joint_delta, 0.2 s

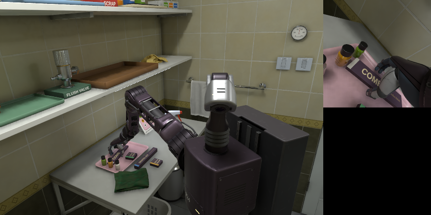R joints 146 58 119 89 -73 -32 -134, 257 -646 872, 5 -4 -100, 78 -62 6, 51, tips 12 8 105, 20 71 105, 5 71 105, -9 34 55, -18 33 50. Torso joints 642. Base. Camera 368 444 1564, -32 -87 -37, -93 36 -4

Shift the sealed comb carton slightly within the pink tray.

R494508507495506501492501t500500500m500500500r500500499l500500499 B500500500
